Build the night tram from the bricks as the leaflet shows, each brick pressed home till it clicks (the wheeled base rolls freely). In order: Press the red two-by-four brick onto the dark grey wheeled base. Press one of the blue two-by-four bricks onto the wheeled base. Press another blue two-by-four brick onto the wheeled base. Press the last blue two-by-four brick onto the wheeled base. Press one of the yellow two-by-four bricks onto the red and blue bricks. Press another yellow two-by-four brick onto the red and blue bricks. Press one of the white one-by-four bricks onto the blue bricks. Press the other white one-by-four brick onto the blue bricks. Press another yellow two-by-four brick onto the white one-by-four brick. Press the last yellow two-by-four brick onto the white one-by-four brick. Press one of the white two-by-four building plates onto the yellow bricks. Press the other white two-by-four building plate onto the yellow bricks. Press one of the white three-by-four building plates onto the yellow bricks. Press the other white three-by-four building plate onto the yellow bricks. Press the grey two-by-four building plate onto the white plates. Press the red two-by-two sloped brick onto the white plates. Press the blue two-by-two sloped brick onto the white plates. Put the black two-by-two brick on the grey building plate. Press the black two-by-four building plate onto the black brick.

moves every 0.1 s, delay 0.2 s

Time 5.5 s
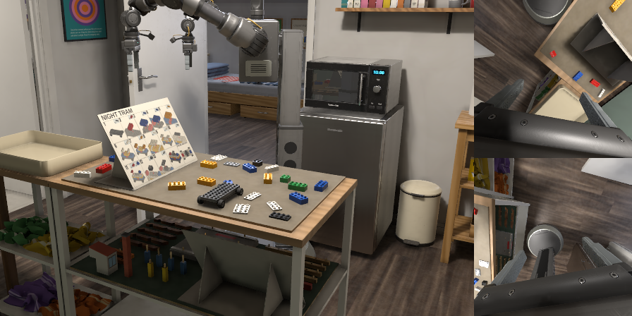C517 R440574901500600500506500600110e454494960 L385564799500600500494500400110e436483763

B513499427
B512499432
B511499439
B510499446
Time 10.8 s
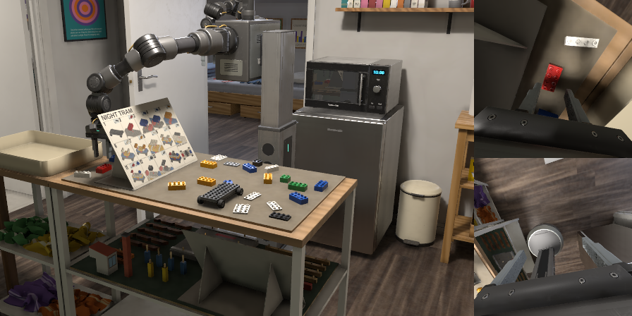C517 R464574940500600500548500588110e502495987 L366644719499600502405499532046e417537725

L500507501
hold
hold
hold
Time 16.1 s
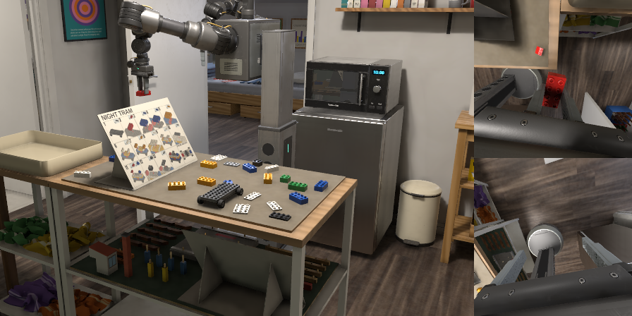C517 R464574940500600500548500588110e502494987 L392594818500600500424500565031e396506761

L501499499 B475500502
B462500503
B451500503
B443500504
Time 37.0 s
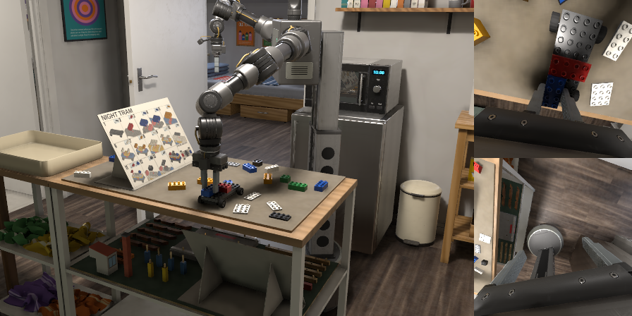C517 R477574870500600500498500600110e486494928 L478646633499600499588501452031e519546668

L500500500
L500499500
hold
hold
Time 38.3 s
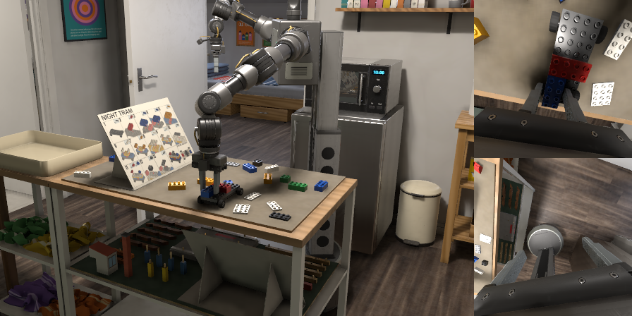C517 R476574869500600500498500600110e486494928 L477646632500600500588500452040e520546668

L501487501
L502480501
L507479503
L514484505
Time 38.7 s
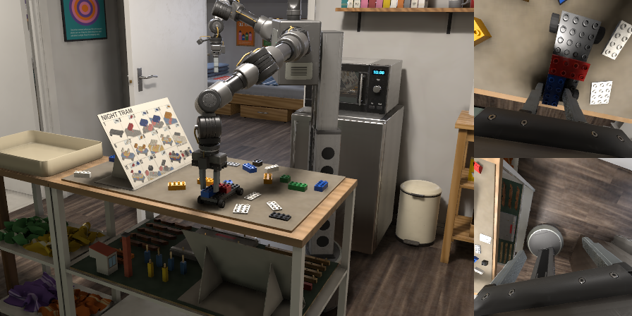C517 R476574869500600500498500600110e486494928 L477644632500600500588500452040e521545667

L524491508
L534497512
L544499516
L554500519
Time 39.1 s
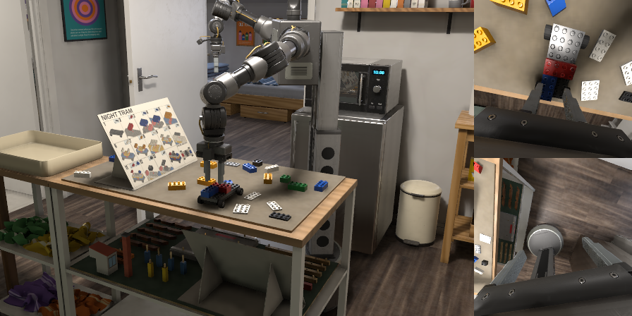C517 R476574869500600500498500600110e486494928 L483638634499600500588500452040e530539662

L560500521
L564500523
L564500524e564494501
Re500501500 L564500523501501499500e564497505
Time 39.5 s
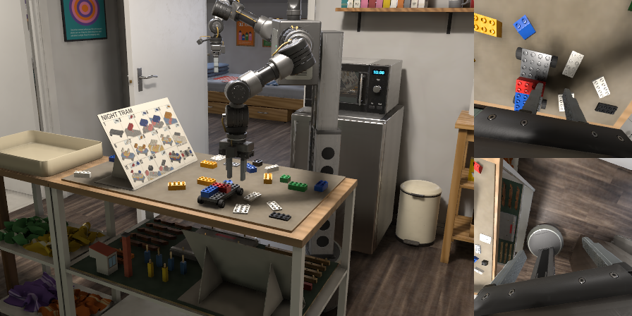C517 R476574869500600500498500600110e486494928 L503638641500600499588500452040e553536657

L564500523e562498509
L564500523e560494513
L564501523e560492517
L564500523e558491521
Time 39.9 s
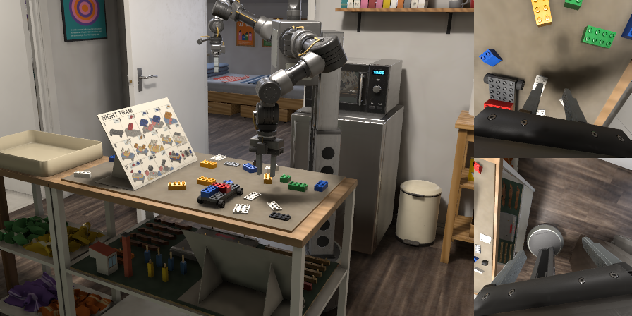C517 R476574869500600500498500600110e486494928 L529637650500600500587500451040e579534658

L563501523e556492524
L560502522
L554506519
L545512516
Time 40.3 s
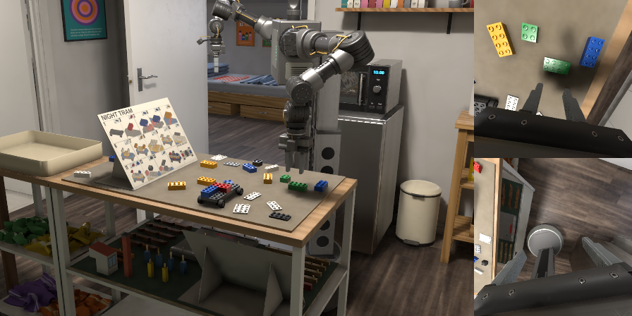C517 R477574869500600500498500600110e486494928 L555638659500600500587500451040e603531666

L535517512500501500500e526506518
L524521509
L515519505
L507513502
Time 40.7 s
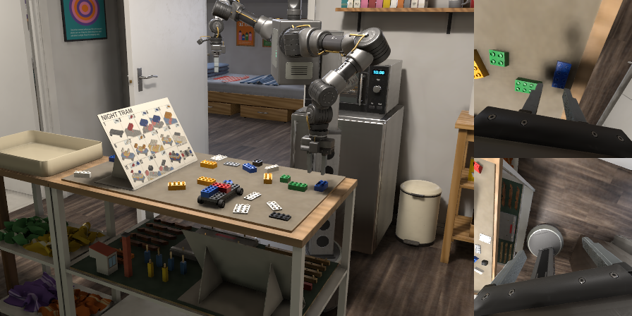C517 R477574869500600500498500600110e486494928 L574642665500600500587500451040e617530675

L502507501
hold
hold
hold
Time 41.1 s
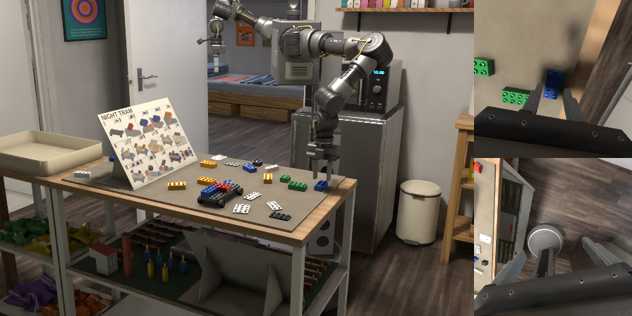C517 R477574869500600500498500600110e486494928 L578648666500600500587500451040e620534676

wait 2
L500501500
L500503500500499500500
L500505500
L500506501
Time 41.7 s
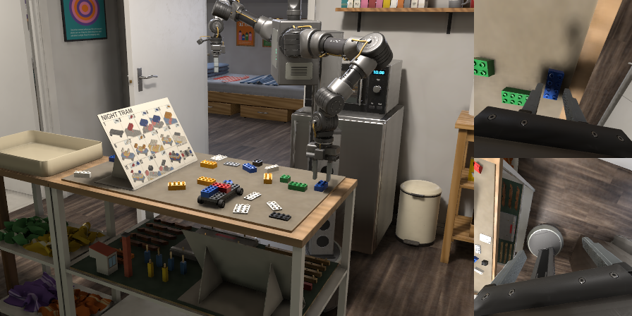C517 R476574869500600500498500600110e486494928 L578648667500600500587500451040e620534676

L500506501
L500505500
hold
L500501500
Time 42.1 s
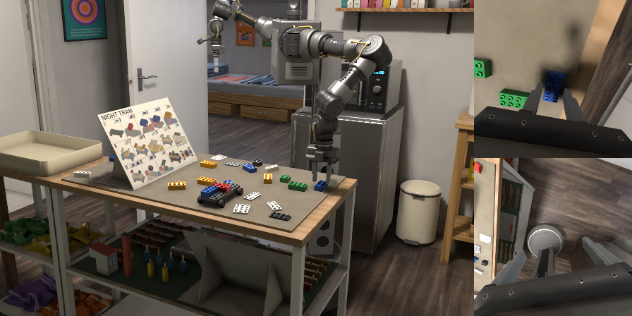C517 R477574869500600500498500600110e486494928 L578650667500600500587500451040e619535676

hold
L500500500500500500475
hold
hold
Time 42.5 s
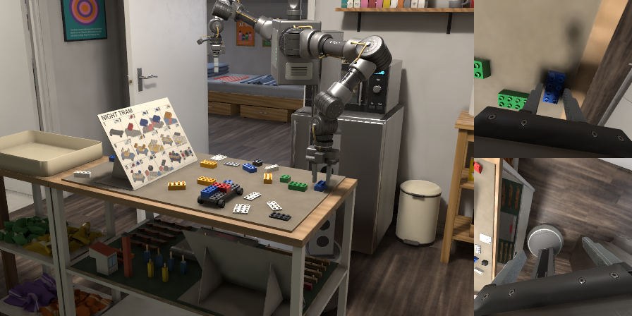C517 R476574869500600500498500600110e486494928 L578651667500600500587500451040e619536676

hold
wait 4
L499495500
L497488499
L492476496
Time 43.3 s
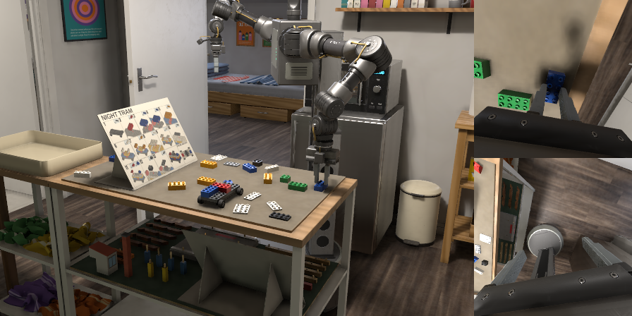C517 R476574869500600500498500600110e486494928 L578651667500600500587500451025e619536676

L484467493
L474466489
L464470486e479490486
L454480481
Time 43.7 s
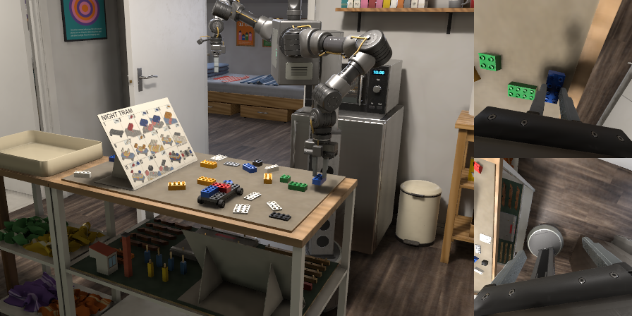C517 R477574869500600500498500600110e486494928 L575643665500600500587500451025e618530675

L448490478
L443497475
L442500475
L442500475
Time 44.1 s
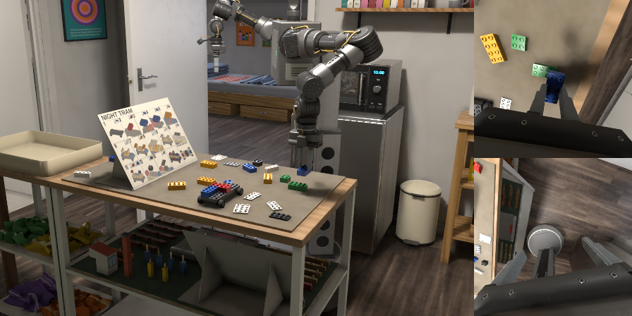C517 R477574869500600500498500600110e486495928 L558634658500600500587500451025e606528667

L442499475
L442499476
L443500476
L443500475
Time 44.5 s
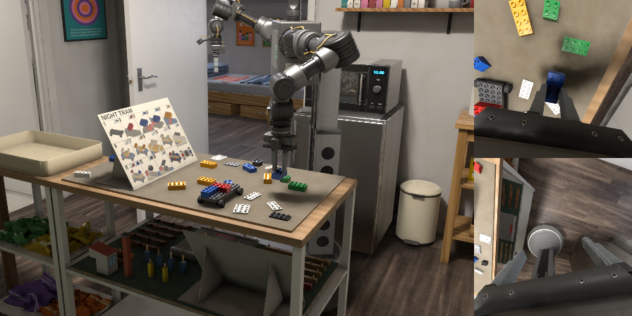C517 R476574869500600500498500600110e486495928 L534634648500600500587500451025e584531659

L443500475
L443499476e440508501
L446499477499499500500e439506504
L452499479
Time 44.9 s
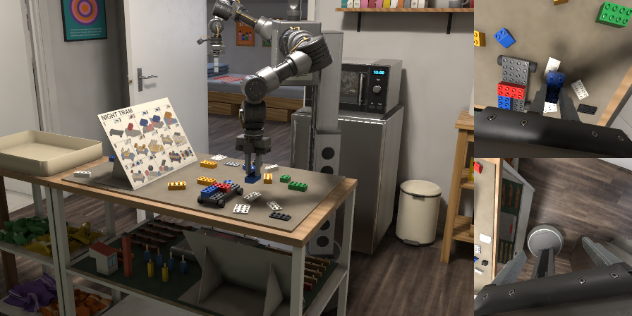C517 R477574869500600500498500600110e486495928 L511634639500600501587500451025e561535656

L458500481
L469501486
L478502490
L489504494
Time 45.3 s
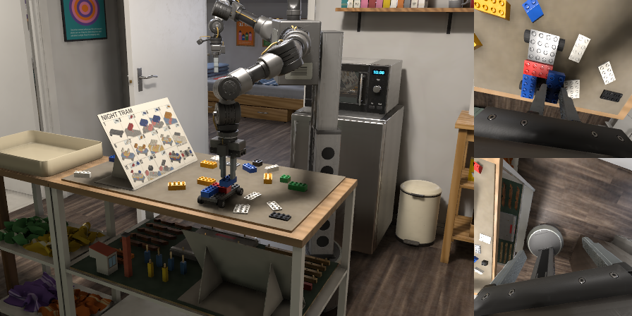C517 R476574869500600500498500600110e486494928 L491634631500600500588500452025e538538660

L495505497
L499505499
L500503500
L500502500
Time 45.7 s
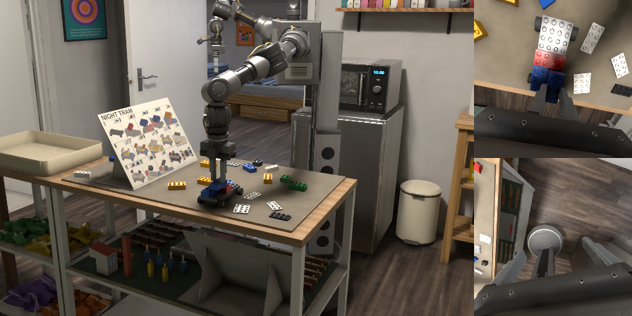C517 R476574869500600500498500600110e486494928 L485635628500600500588500452025e528540663

hold
hold
hold
hold
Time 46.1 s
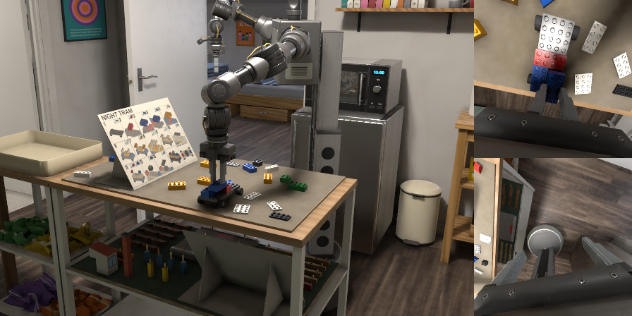C517 R476574869500600500498500600110e486494928 L484636628500600500588500452025e528541663

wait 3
L500505500
L500511499
L499512500500499501500
L499510502
L499507502
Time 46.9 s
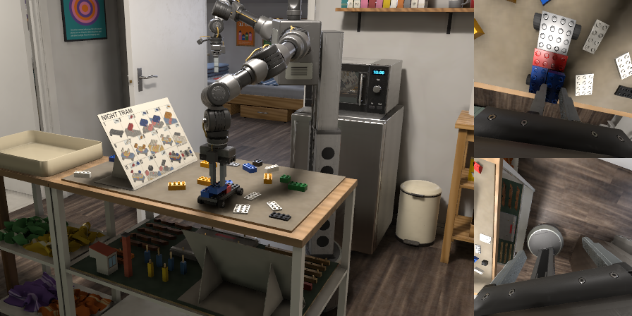C517 R476574869500600500498500600110e486494928 L484640628500600500588500452025e527543664

L500506502
L500504501
L500503500
L500503500
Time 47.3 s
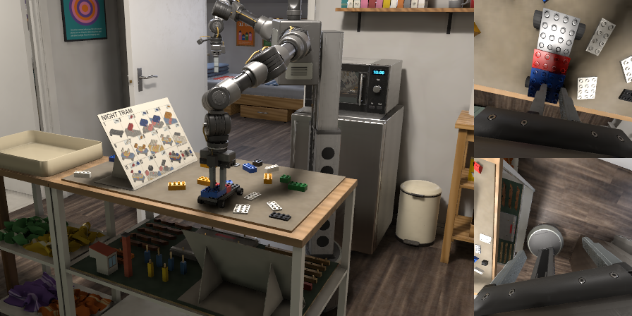C517 R477574869500600500498500600110e486494928 L484642628499600500588500453025e527544664

hold
hold
hold
hold
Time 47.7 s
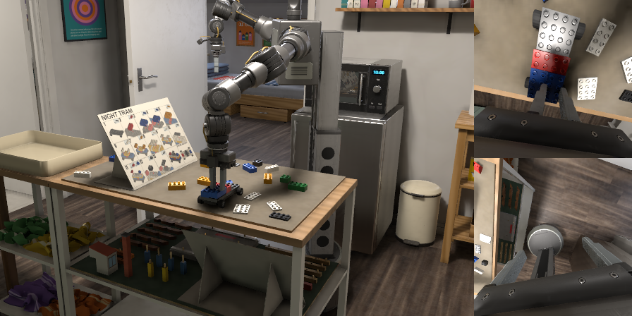C517 R477574869500600500498500600110e486494928 L484642628499600500588500453025e527544664

L500503500500500500510
L500503500500500499507
hold
hold
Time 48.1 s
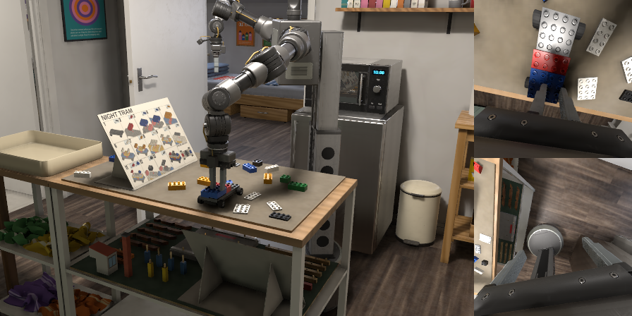C517 R477574869500600500498500600110e486494928 L484642628500600500588500453025e526545664

hold
L500499500
L500494500
L500492500500500500500
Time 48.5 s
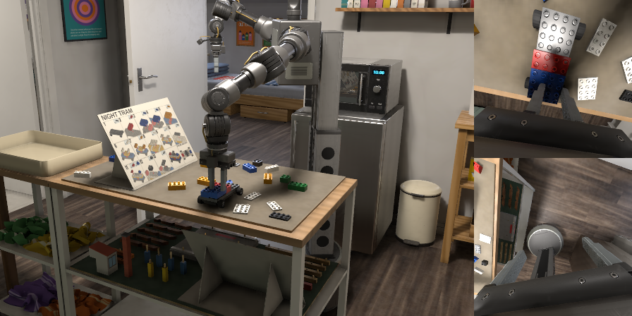C517 R477574869500600500498500600110e486494928 L484643628500600500588500453032e526545664

hold
L501498501
L501499501500500500482
hold
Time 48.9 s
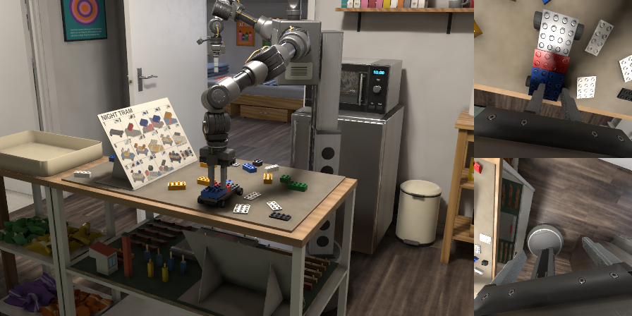C517 R476574869500600500498500600110e486494928 L484641628500600500588500453032e527543664

hold
hold
L500500500
L500501500
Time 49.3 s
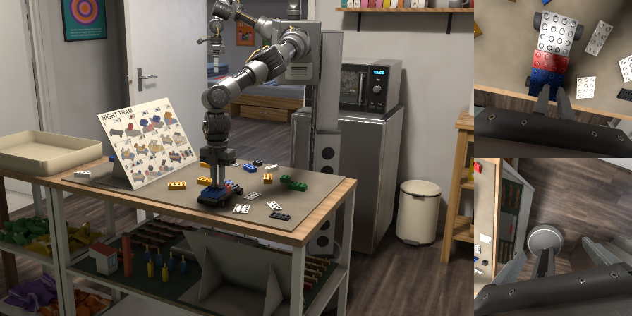C517 R476574869500600500498500600110e486494928 L484640628500600500588500453014e527543664

L500504500
L500507500
L500509500
L500509500
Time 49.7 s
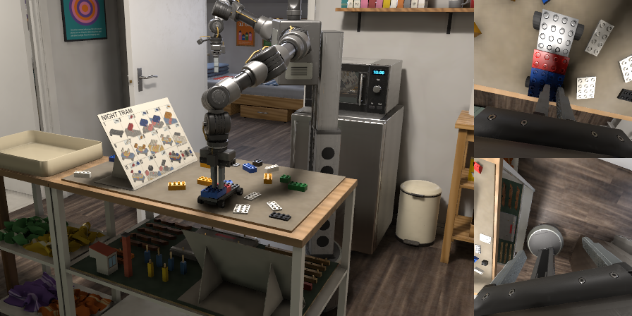C517 R476574869500600500498500600110e486494928 L484641628500600500588500453014e527544664

L500512500
L500513499
L499513499
L499508498
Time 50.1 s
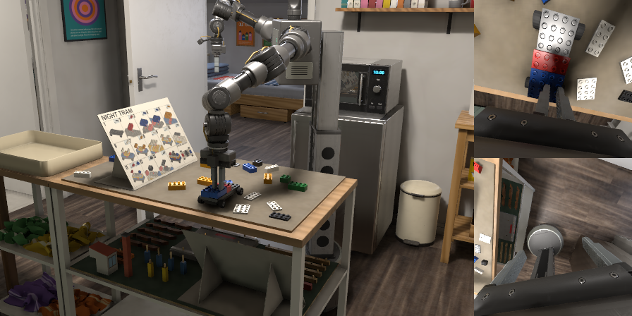C517 R477574870500600500498500600110e486494928 L485642629500600500588500453014e526545664

L499503499
L500502499
L500501499
hold
